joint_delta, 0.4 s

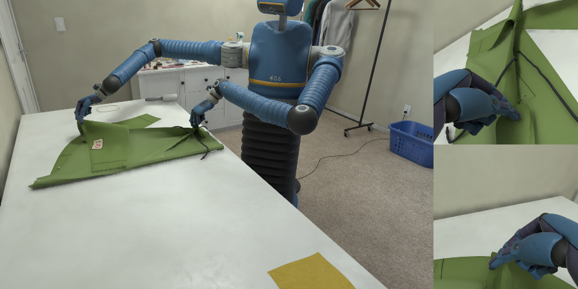R joints 90 103 -100 107 35 -55 130, 553 -871 116, 62 0 -78, 0 -100 0, 0, tips 18 37 144, 15 53 140, 7 38 66, -10 36 58. L joints 79 -5 -96 122 38 -82 97, 308 -354 71, -15 -20 -97, -82 58 1, 0, tips 18 -45 144, 14 -60 142, 6 -37 67, -9 -36 58. Torso joints 331. Camera 1633 191 682, -85 -28 -45, -32 95 1

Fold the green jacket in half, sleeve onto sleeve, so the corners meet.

R477516438460452589543500t501545487i507460476m500499500r500500500 L408472500477431440454500t502463487i508547474m500500499r500500500
